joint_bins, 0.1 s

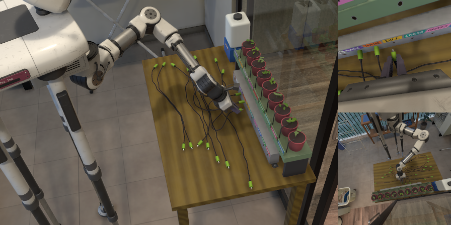R joints -27 98 116 110 -48 -53 -85, 776 -221 39, 54 -18 -82, -33 -95 0, 12. Torso joints 672. Base. Camera 37 -1233 1335, 27 64 -72, 88 -47 -10

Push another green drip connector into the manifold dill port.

128 128 128 128 128 128 128 0 128 128 128 128
